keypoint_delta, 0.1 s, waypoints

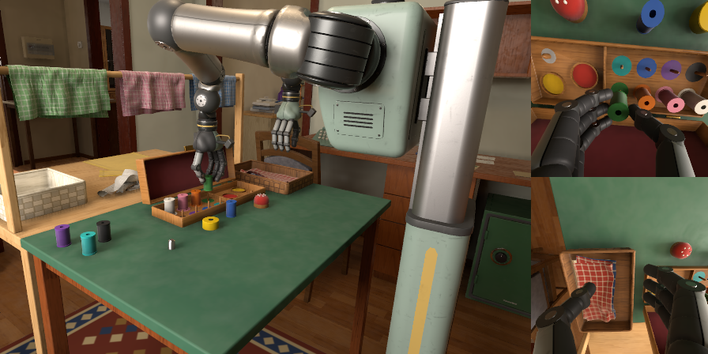R 88 218 1207, 0 100 -1, -52 -1 -85, 69, tips 0 -44 145, 23 43 146, 0 43 147, -23 43 146. L -167 302 1056, 0 100 3, -59 2 -81, 25, tips 0 21 145, 23 -19 146, 0 -22 147, -23 -17 147. Base. Camera 389, 1 27 96, 100 -4 0

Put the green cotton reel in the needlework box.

R499500500503500504500500495t500500500i500500500m500500500r500500500 L499501499510500514491500488t500498500i500500500m500503499r500499500 B500500500
